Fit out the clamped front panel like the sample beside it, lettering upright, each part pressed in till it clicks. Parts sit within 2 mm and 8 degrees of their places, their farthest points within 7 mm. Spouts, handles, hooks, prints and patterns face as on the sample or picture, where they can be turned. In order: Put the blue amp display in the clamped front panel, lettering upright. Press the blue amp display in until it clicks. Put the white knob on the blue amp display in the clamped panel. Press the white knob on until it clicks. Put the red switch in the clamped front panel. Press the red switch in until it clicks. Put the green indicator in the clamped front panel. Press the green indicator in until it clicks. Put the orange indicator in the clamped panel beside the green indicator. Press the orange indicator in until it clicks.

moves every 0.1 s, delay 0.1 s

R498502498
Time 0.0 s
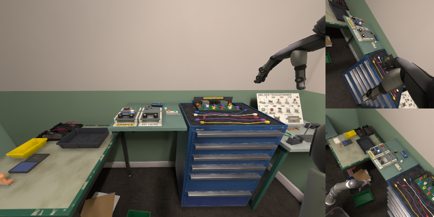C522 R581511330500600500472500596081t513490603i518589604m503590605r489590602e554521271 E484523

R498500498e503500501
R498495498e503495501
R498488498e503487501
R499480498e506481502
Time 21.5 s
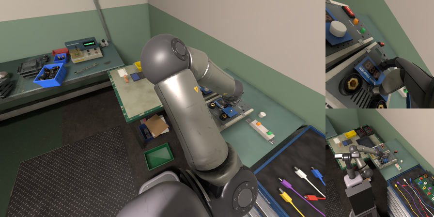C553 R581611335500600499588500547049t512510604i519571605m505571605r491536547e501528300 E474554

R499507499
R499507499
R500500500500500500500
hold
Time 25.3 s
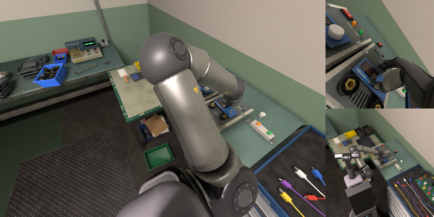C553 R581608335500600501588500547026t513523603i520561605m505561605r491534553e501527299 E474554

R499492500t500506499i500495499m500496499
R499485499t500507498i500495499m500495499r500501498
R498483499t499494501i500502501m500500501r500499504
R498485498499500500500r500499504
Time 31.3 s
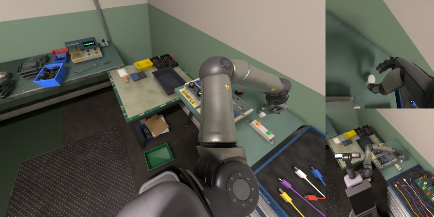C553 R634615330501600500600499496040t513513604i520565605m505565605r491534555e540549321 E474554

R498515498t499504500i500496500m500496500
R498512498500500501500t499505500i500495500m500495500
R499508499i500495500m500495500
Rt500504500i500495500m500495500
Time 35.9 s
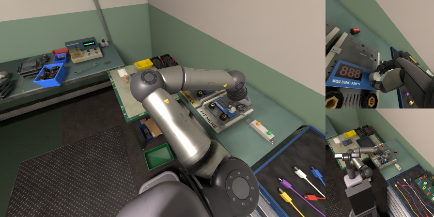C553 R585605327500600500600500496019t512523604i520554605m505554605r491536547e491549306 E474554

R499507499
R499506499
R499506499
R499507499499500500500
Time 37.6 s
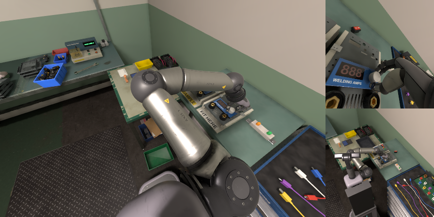C553 R585606327500600499600500496029t512518604i520560605m505559605r491535549e491550306 E474554

R499492499m501501500r500499505
R499492499
R499494499t500504500i500497500m500497500
Ri500496500m500496500
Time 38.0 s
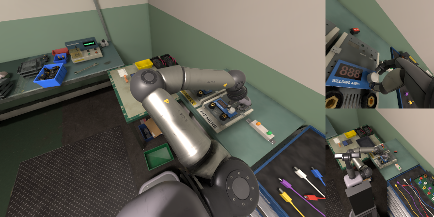C553 R585604327500600499600500496030t512518604i520560605m505560605r491533555e491549306 E474554

R499499499t500504500i500496500m500496500
Rt500503500i500496500m500496500
Rt500503500i500496500m500496500
Rt500503500i500496500m500496500
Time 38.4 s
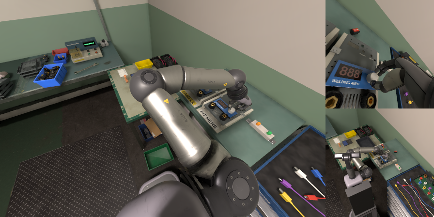C553 R585603327500600500600500496019t512523604i520554605m505555605r491534555e490549305 E474554

R499500500t500503500i500496500m500496500
R499502500500500501500t500503500i500495500m500496500
R499504500t500504500i499500500m500501500
R498506499t500504500
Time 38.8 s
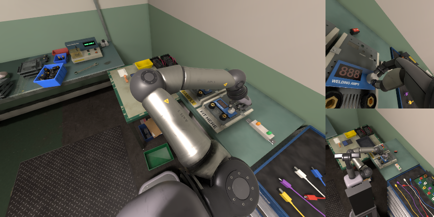C553 R585604327500600500600500496014t512525604i521551606m505552605r491534555e491549306 E474554

R498508499t500505500
R499510499500500500500t501505500e499507502
R500512499t501505500
R500514500t501506500i500499500
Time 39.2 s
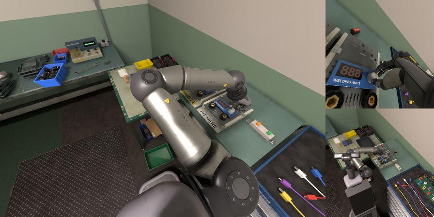C553 R585604328500600500600500496014t512528605i520554605m505555605r491534555e491549306 E474554

R500516500t501507500
R500518500
R501521500t501508499m500499500
R502523500t501507498i499496499m500497499
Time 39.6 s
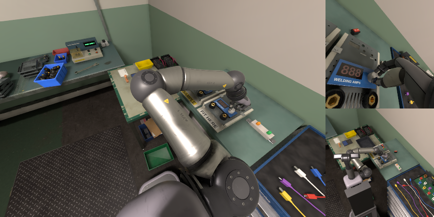C553 R586604328501600501600499496014t512530606i520555606m505556606r491534555e492550307 E474554

R503502503499500500500t502510496i499494498m500495498r500501498
R504502503499500501500r500500497
hold
Rt502510497r500500498
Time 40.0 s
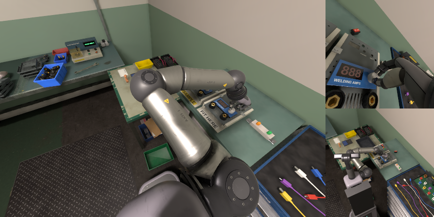C553 R585604328500600501600500496012t511530605i520553605m505555605r491534553e491549306 E474554

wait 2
R501500501t503508498i500499500m500497499r500500499
R503496503t502496500i500507501m500505500r500500501
R508490509t502481500i501517501m500514500r500500503
R515485518t502476500i500520501m500517501r500500504
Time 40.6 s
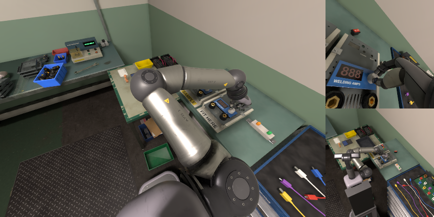C553 R585603328500600501600500496011t511530605i520553605m505555605r491534551e491549306 E474554

R525486531t501480500i500514500e526502521
R535490543m500506500e538506528
R543498553e549512533
R548507559t500499500e556517533
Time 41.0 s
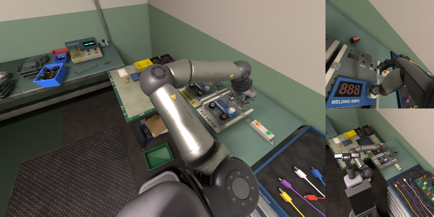C553 R592599337500600501600500496053t513507605i520572606m505572606r491534555e498549311 E474554

R549515560e561523531
R547522559
R544527554
R539529548
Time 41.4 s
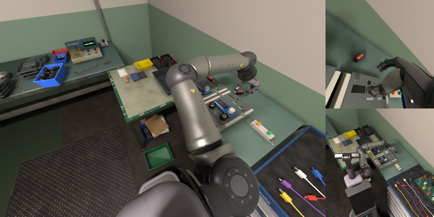C553 R608603355500600500600500496055t513506605i520573605m505573605r491534555e517555321 E474554

R529526536
R519522524
R510514513
hold
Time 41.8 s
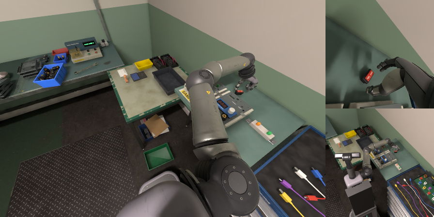C553 R618612369500600500600500496054t513506605i520573605m505573605r491534555e533563325 E474554

hold
R500501500
hold
hold
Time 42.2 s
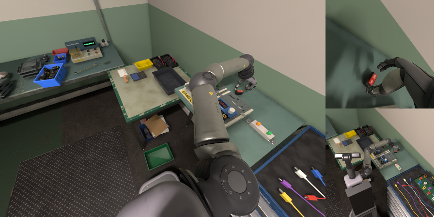C553 R620614370500600501600500496054t513506605i520573605m505573605r491534555e535565325 E474554

R499499499
hold
R499500498500501500500
R498503497
R498508496
R498512497500501500500
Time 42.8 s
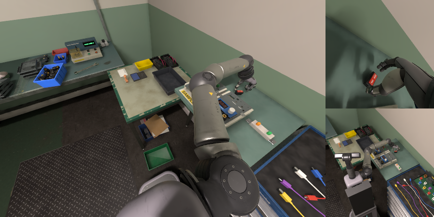C553 R620614370500600501600500496054t513506605i520573605m505573605r491534555e535565325 E474554

R499512497t500504500i500495500m500495500
R499509498
Rm500495500
R499502499t500503500i500495500m500495500
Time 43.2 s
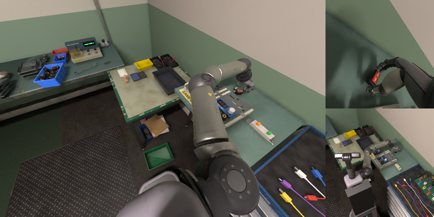C553 R619618370500600501600500495048t513508605i520569605m505569605r491534555e535567325 E474554

Rt500504500i500495500m500495500
Ri500495500m500495500
Rt500504500i500495500m500495500
Rt500499500i500494500m500495500
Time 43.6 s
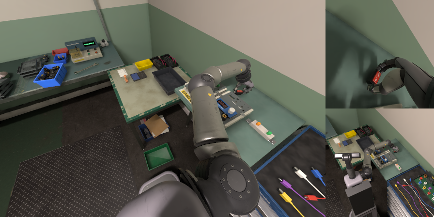C553 R619619370500600501600500495039t513512605i520563606m505563605r491534555e535567325 E474554

Rt500505499i500498499m500498499
Rt501514498i499496499m500496498r500500498
Rt501522495i499493498m500493497
Rt501521495i499491498m500491497r500500498
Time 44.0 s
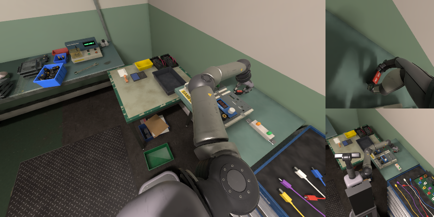C553 R619619370500600500600500495037t513513604i520562605m505562605r491534554e535567325 E474554

Rt501521496i499489498m499489497r500500498
R500496499r500500498
R499493499r500500498
R499487498500498500500m500490497r500500498
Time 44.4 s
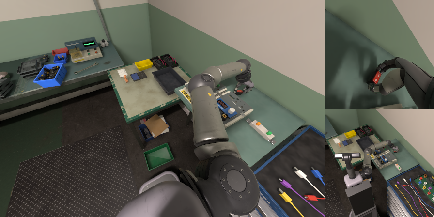C553 R619619370500600500600500495036t513513604i520561605m505561605r491534552e535567325 E474554

R498481497500496500500e496491499
R496477496500490500500r500501498
R493475495500484500500
R490476493500476500500
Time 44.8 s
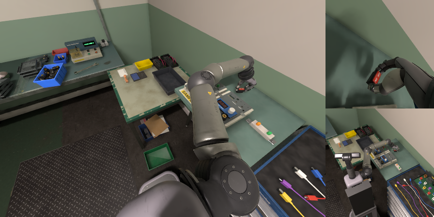C553 R619613369500600500600500501036t513513605i520561605m505561605r491535549e534564325 E474554

R488478491500471499500r500501498
R487481490500467499500
R487483489500465499500e501446481
R487487489499463500500e511445477
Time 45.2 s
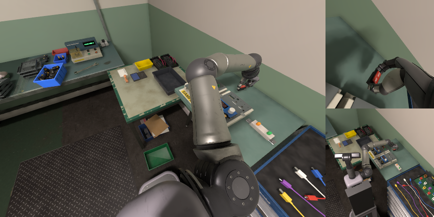C553 R615606367500600501593500537036t513513605i520561605m505561605r491536547e530547320 E474554

R486490489499463500500e520446473
R486493489499463500500e528448468
R486496489500463500500e535453465
R486497490500463499500
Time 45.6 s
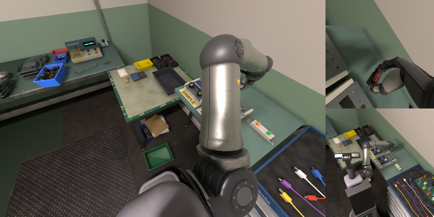C553 R611604364499600500574500567036t513513605i520561605m505561605r491536547e534533314 E474554

R486498490500463499500
R486499490500463500500
R485499490500462500500
R486499490500462500500e533490476
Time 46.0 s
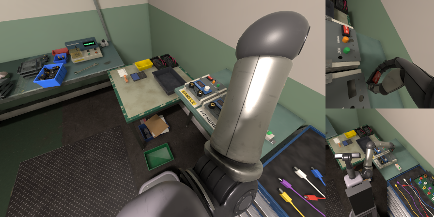C553 R607603361500600500541500591036t513513605i520561605m505561605r491536547e547522303 E474554

R486498490500463500500e525496485
R486498490500463500500e517501492
R486499490500463500500e512504499
R486500490501464500500e509507503
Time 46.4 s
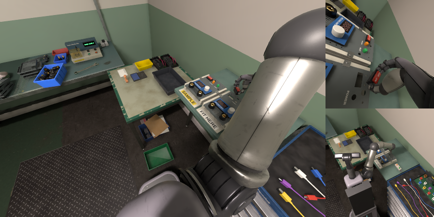C553 R602603358500600500500500600036t513513605i520561605m505561605r491536547e555519296 E474554

R487501491501466500500
R488503492500471500500
R491505493500476500500
R493507495500483500500
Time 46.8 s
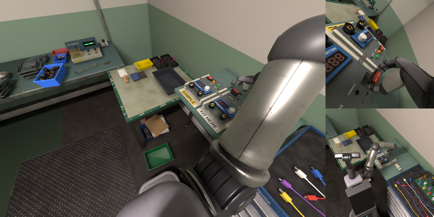C553 R599604355500600500464500593036t513513605i520561605m505561605r491536547e559521296 E474554

R496507497500490500500
hold
R498502499
Rt502521495
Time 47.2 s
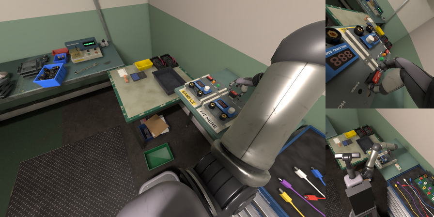C553 R597606354500600500454500589036t513513605i520561605m505561605r491536547e562522296 E474554

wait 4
R499500500
R499501500500499499500
R499502501
R499503501500498499500
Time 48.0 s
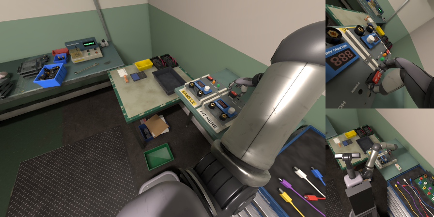C553 R597606355500600500453500588036t513514604i520561605m505561605r491536547e562523297 E474554

R499504500
R500506500
R500506500
R499506500
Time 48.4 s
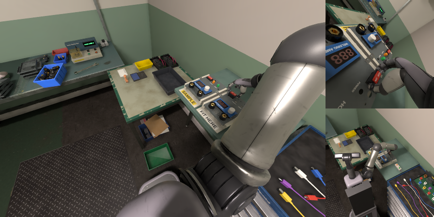C553 R597608355501600500452500588036t513514604i520561605m505561605r491536547e562523297 E474554

R499506499
R499507499
R499508499
R499510500
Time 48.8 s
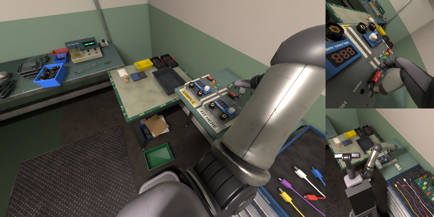C553 R598610355501600500452500588035t513514604i520561605m505561605r491536547e563524298 E474554

R499511500
R500512500
R500510499
R500500501500500500500
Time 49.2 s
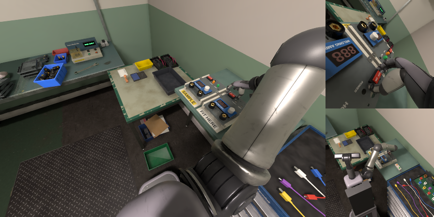C553 R598611356501600501452500588035t513513604i520561605m505561605r491536547e564525298 E474554

R500500500
hold
hold
hold
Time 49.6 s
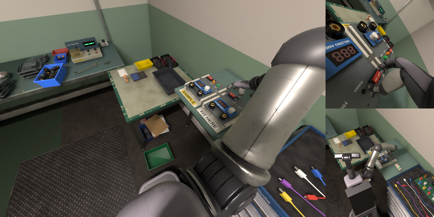C553 R598611355501600501452500588036t513513604i520561605m505561605r491536547e564525298 E474554

hold
Rt501518497i499491498m500493498
R499500499t500508499i500496499m500497499
R499499499t500499500i500501500m500501500
R499498499t500498500i500502500m500502500
R499497499t500497500i500503500m500503500
R499495499t500496500i500504500m500504500
R499493500t500497500i500504500
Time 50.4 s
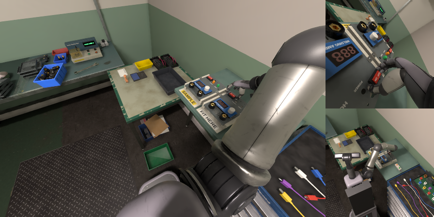C553 R597610355501600500452500588041t513511604i520564605m506564605r491536547e564524297 E474554

R499492500t499500500m500503500r500499504
R499491500r500498505
R499491500t500502500r500498506
R499491499t500504500i500497500m500498500r500499505e494499504
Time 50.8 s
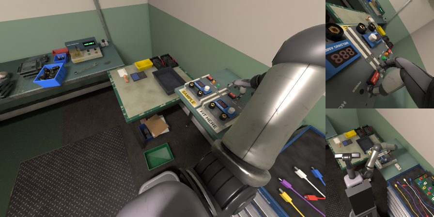C553 R597608355501600500452500588046t513509604i520567605m506567605r491535550e563524297 E474554

R499493499t500506500i500495500m500495500
R499495499i500495500
Rt500505500i500495500m500496500
R500498499500500501500t500504500i500495500m500496500
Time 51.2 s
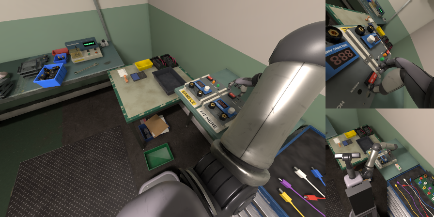C553 R597606355501600500452500588037t513514604i520563605m506564605r491534555e561523297 E474554

R500499499t500504500i500495500m500496500
Rt500504500i500495500m500496500
R499500499t500504500i500495500m500496500
R499500498t500504500i500495500m500496500
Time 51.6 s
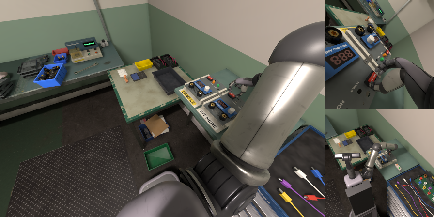C553 R598606355500600500452500588027t513519604i520557605m506559605r491534555e562523297 E474554

R499500498499500500500t500504500i500495500m500496500
Rt500504500i500495500m500496500
R499500499t500504500i500495500m500496500
R499500499t500504500i500494500m500496500
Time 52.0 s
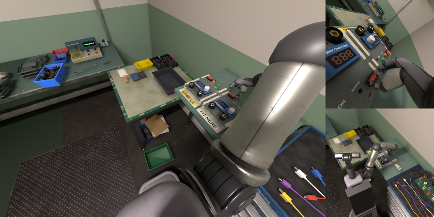C553 R598606354500600500452500588017t513523604i520551605m506554605r491534555e562523297 E474554

R499502499t500504500i500494500m500496500
R500503499t499500500i500494500m500496501
R500506499i499495499m500496500
R500508499m500495500
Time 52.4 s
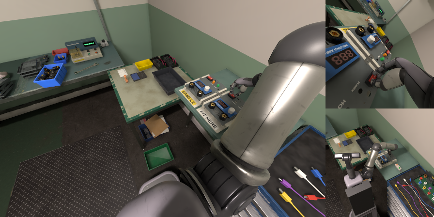C553 R598606355500600500452500588009t513525605i521545606m506549605r491534555e562523298 E474554

R500510499m500495500
R501512499m500495500
R501514498t500507499i499497499m500500499
R501516498t501511498i499496499m500500499r500500498
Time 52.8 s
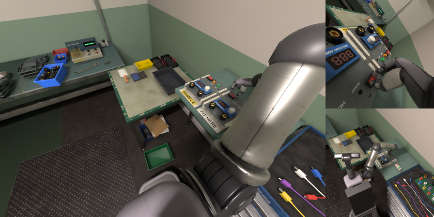C553 R598607355500600501452499588008t512523605i520543605m505543605r491534555e563524298 E474554

R502518498
R502520499r500500497
R502523499
R502525500
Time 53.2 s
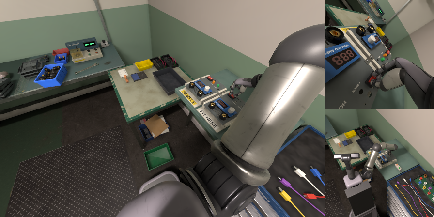C553 R598607356500600501452499588007t512524605i520544606m505543604r491534553e564524299 E474554

R502500505500500500500t501509497i499495498m500498499r500501498
Rt501506498
R500497507t501505499i499496498m499497499r500501498
Rt501506499i499496499r500501498
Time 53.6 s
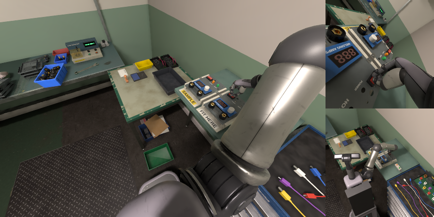C553 R598608355500600500452500588000t513532603i520540605m506542603r491535551e563524299 E474554

Rt501506499
Rm500498499r500501498
R500497499i499497499m500499500
R499492498t501498500i501505501m501505501r500499502
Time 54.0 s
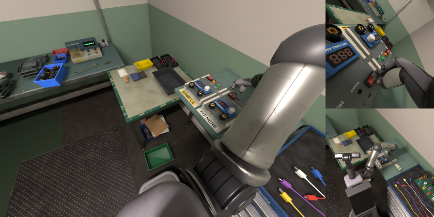C553 R598608355500600501452499588000t512534603i520540605m505542603r491536549e563524297 E474554

R501486494500497500500t500489501i500515501m501514502r500498506e496497500
R506478486500492500500t500485501i501518500m500516501r500498506e494497501
R512474474500485500500i500515500m500513501r500499505e498498500
R521475457500476500500t500493501i499509499e504503501
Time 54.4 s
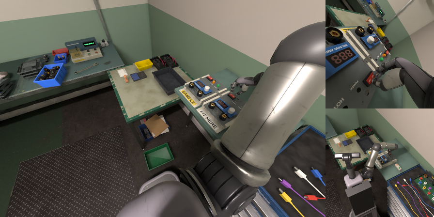C553 R599603353500600501448499585019t512523604i521554606m505556605r491534554e561523297 E474554

R528480444500468500500e514509500
R534489434500463500500e522516502
R536498429500460500500e530520499
R537507427500459500500e535523495
